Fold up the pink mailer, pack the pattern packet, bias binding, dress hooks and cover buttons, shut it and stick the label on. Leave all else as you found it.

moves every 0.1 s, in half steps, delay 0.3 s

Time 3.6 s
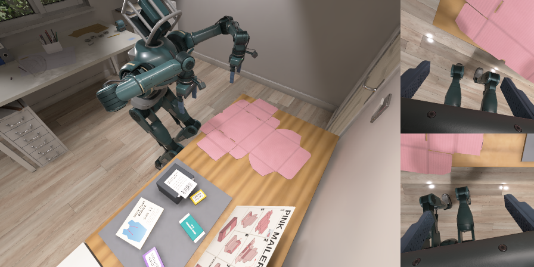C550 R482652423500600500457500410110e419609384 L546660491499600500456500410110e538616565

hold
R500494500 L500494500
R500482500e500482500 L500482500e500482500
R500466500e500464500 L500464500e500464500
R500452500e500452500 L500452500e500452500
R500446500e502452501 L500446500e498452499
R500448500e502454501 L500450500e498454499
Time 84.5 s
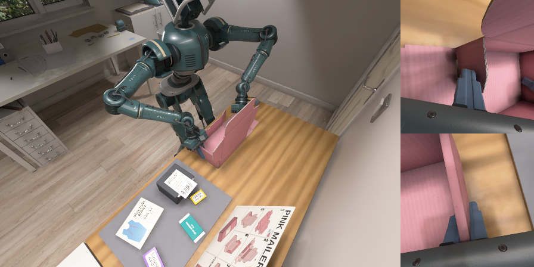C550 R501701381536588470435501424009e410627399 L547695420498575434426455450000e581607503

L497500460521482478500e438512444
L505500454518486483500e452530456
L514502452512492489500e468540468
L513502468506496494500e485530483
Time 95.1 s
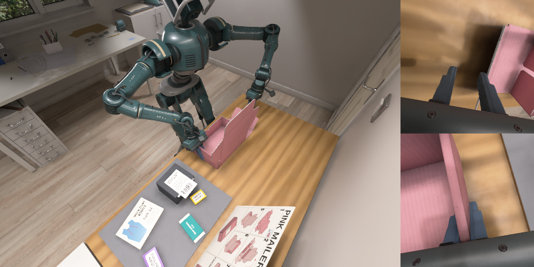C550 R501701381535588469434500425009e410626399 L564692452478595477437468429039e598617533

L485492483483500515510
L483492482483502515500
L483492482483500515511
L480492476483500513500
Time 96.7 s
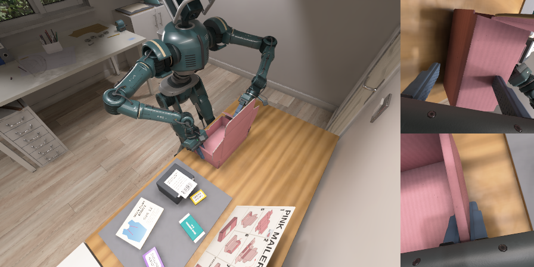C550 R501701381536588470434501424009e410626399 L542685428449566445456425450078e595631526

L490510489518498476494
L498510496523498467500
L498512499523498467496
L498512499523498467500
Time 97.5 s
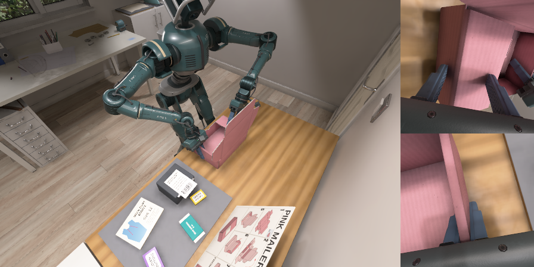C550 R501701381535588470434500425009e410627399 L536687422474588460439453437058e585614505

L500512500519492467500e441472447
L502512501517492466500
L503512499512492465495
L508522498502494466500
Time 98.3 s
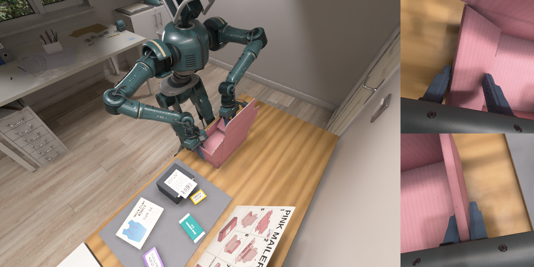C550 R501701381535588469434500425009e410626399 L537693422523595477433499425045e563605487

L508514503493500496482
L507510504
L504508505499500502490
L504506505500500500492
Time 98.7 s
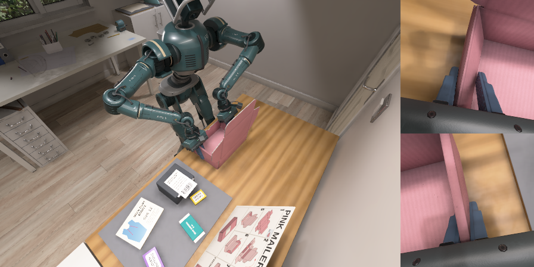C550 R501701381535588469434500425009e410626399 L541698421538586466433500425024e563609486

L506504506500500500493
L504504505502500501495
L502504501502500501495
hold
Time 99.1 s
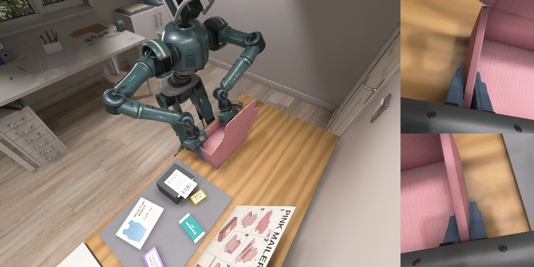C550 R501701381535588469434500425009e410626399 L542699423538586465433500426010e565609487

hold
hold
hold
hold
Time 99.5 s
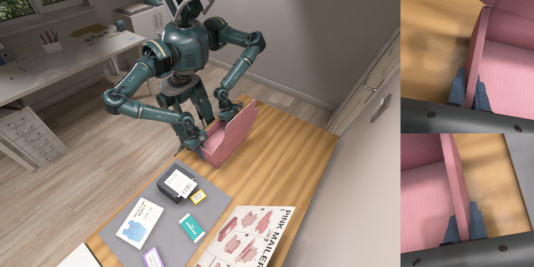C550 R501701381535588469434500425009e411626399 L543699423538586466433500426008e565609487

hold
L500502500499498502508
L500512500
L500526500
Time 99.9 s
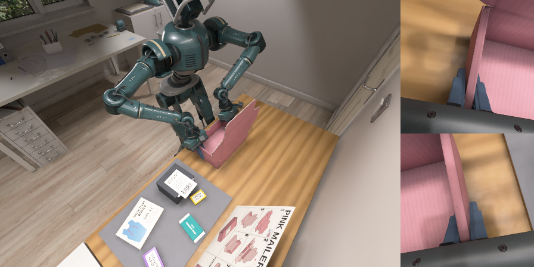C550 R501701381535588469434500425009e411626399 L543699423538586466433500426008e565609487

L500538500
L498542499
L498542499502500501508
L501536498
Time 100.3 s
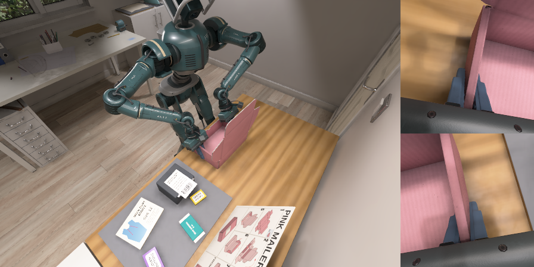C550 R501700381535588469433500425009e411626399 L543700423538585465433500425009e565610487

hold
hold
L501532498
L501534498
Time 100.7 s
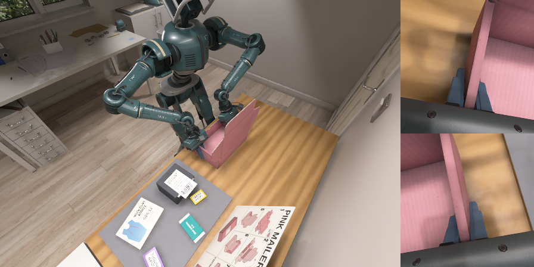C550 R501700381535588469433500426009e411626399 L542701423537587467433500425010e565611487

hold
hold
hold
L502502497500500500500
hold
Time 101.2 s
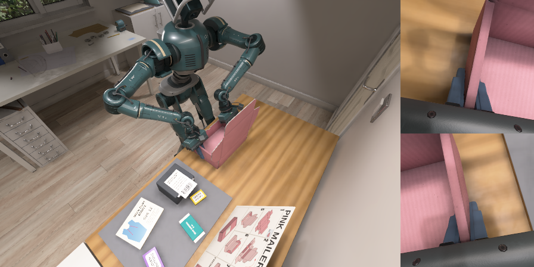C550 R501700381535588469433500426009e411626399 L542701423537587467433500425010e565612487

hold
L501504498
hold
L500500500500500500500
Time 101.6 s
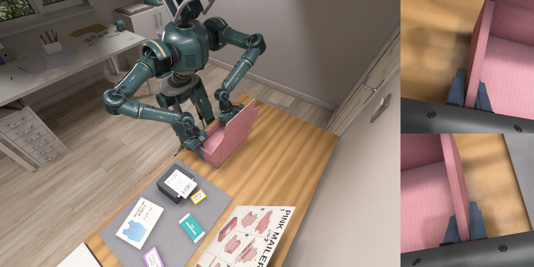C550 R501700381535588469433500426009e410626399 L542701423536588468433500426010e566611487

hold
hold
hold
L500500500500500500500
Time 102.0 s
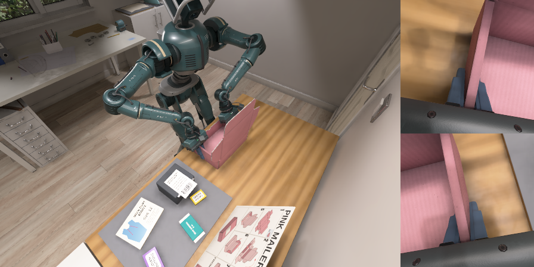C550 R501700381535588469433500425009e410626399 L542701423536588468433500426010e566611487

hold
hold
hold
R500500500500498500510 L501500498500500500510
R500500500500498500508 L501500498500500500508
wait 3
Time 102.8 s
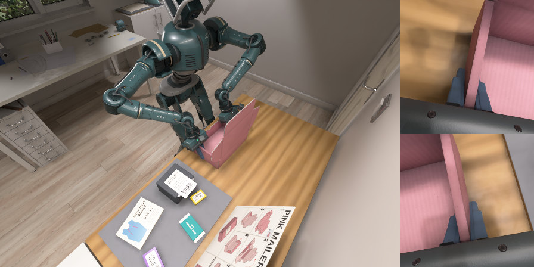C550 R501701381535588469433500425009e411626399 L542701423535588468433500426014e566611487

hold
R499502502
hold
hold
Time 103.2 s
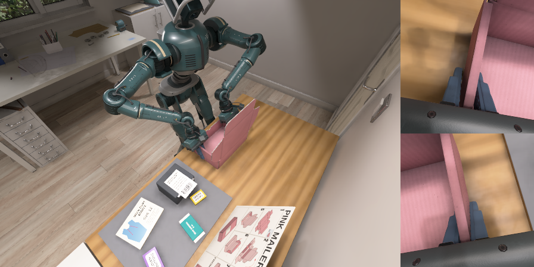C550 R501700381535588469434500425017e410626399 L543701423535588468433500426017e566611487

L500504500498500499500
R499502497499502502509 L501506503500500500509
R499500497 L501504503
R500492500500502500500 L501496503502500501500
R490462508503500502500 L488462511502500504500
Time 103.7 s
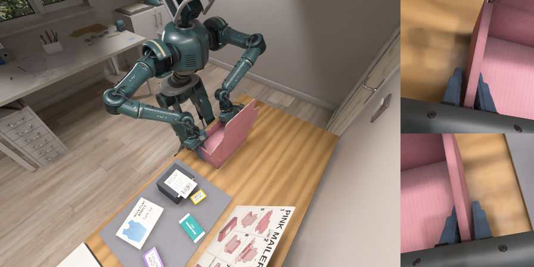C550 R501700381535588470434500425017e411626399 L543701423536588467433499426017e566611487

R478428519506500506500 L474422522506500509500
R467412529508500510500 L459406535510500511500e509440523
R462414535508500510500 L450412546511502512500e503440521
R456420541508500510500 L440424554511502512500e500448519
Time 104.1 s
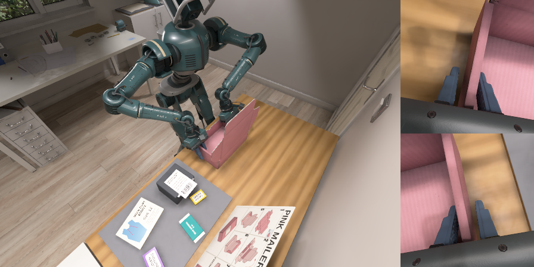C550 R500695382533590471434500425026e408624400 L541696425533589469433499426026e568607490

R452430543508500510500 L439436556510500511500
R466456531507500507500 L456460541507500507500
hold
R500500500 L497500501
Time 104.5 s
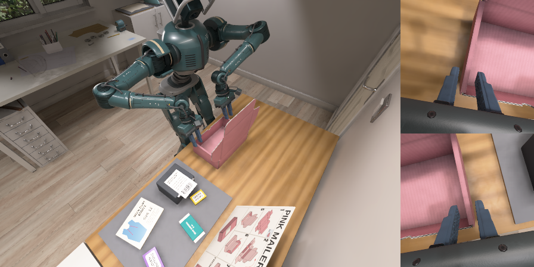C550 R491678390527593475434500425026e400620404 L530678435525594476432499426026e569596494

hold
hold
B500498499
B501493497
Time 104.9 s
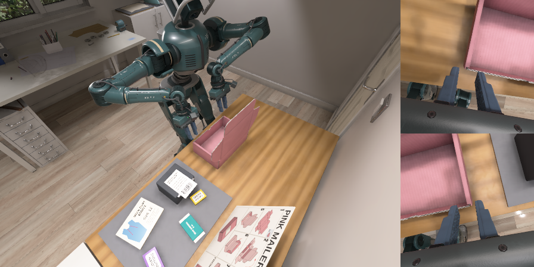C550 R488674393525594478434500425026e399620405 L527675438523595478432500426026e568595494

B502487495
B503481494
B503476492
B504472490
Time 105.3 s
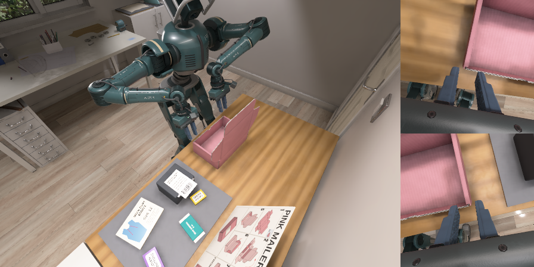C550 R487674391525594477433500426026e396620403 L525675437523595478432500427026e566595491

B504469489
L500500500 B505465488
B505463487
B505462487
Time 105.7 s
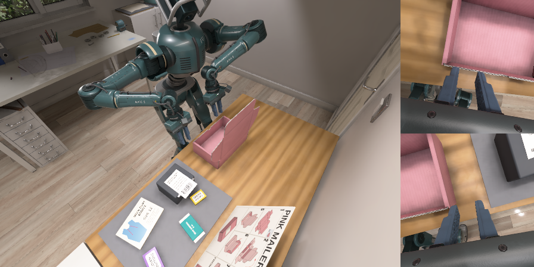C550 R477674383525594477431500427026e386620397 L516675427523595477430500428026e559595480

B505462487
B505463487
B505465487
B505467489
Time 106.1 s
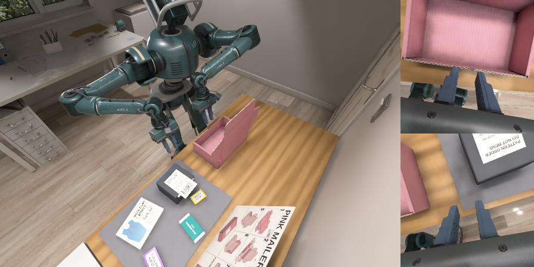C550 R462674370524594476429500430026e372620388 L503675413522595477428500431026e547595464

B504470490
B503474491
B503479492
B503484494
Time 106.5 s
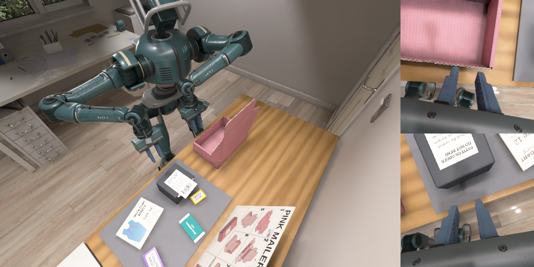C550 R448674359523594475426500432026e359620380 L490675401521595476425500433026e537595451

B502490496
B501495498
B500497499
B501494498
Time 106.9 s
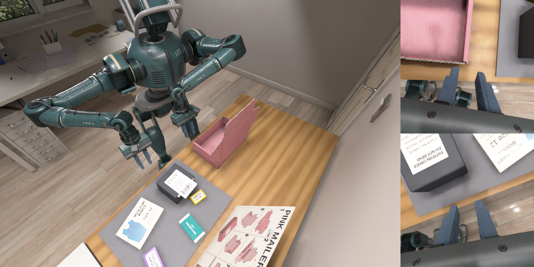C550 R439674353522594475425500434026e352620376 L483675394521595476424500435026e531595443

B503488496
B506481493
B507476491
B508472490
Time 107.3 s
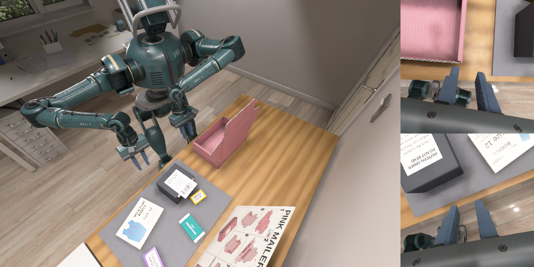C550 R437674352522594475424500434026e349620375 L481675392520595475424500436026e529595441

B508468489
B509465488
B510463487
B510463487
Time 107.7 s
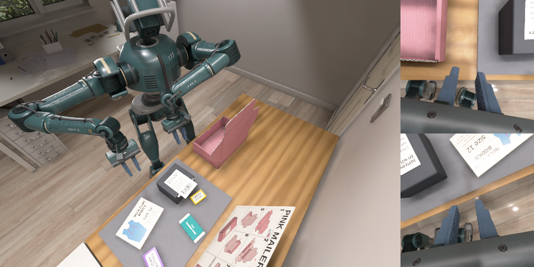C550 R427674343522594474423500436026e339620368 L472675382520595475422500438026e521595429

B510463486
B510463486
B509465487
B508468489
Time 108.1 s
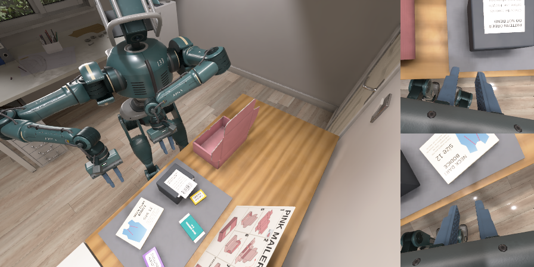C550 R412674331521594473420500439026e325620359 L458675369519595474420500441026e508595413

B508471490
B507475491
B505480493
B504485495
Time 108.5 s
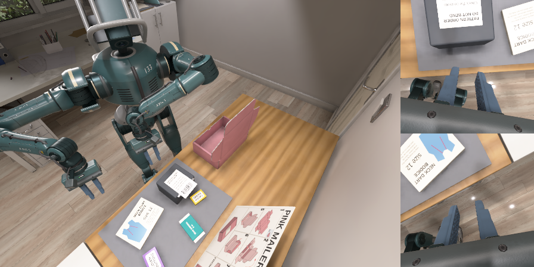C550 R397674321520594473418500442026e312620352 L445675356518595474417500443026e497595400

B503491497
hold
hold
hold
